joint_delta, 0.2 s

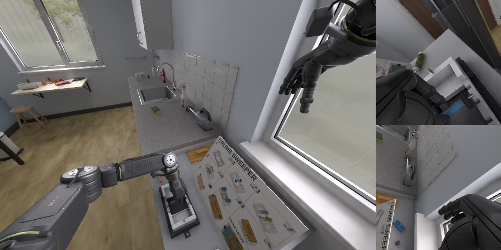R joints -18 140 54 106 -67 73 -126, 456 -164 570, 0 0 -100, 100 0 0, 81, tips 13 -10 103, 18 89 104, 3 90 105, -11 90 102, -24 88 86. L joints 57 36 -81 82 103 -79 -100, 425 121 58, 1 -2 -100, 75 66 -1, 4, tips 12 -29 105, 20 -45 106, 5 -47 105, -8 -36 47, -18 -35 42. Torso joints 851. Base. Head 11 35. Camera 141 16 689, 81 15 -57, 19 -98 0

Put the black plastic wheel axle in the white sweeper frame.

Rt500500500r500500500 L504500490498505509489496t502487496i499508497m500504498r500500500l500500500 B500500500
